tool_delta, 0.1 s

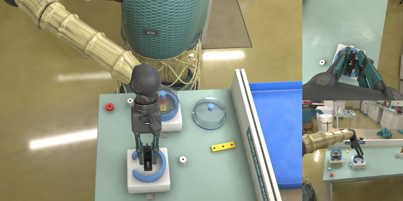R -14 918 501, 3 88 -47, -100 0 -5, 23. Camera 1065, 0 80 61, 100 0 0

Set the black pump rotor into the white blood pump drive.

R497499504500500500477
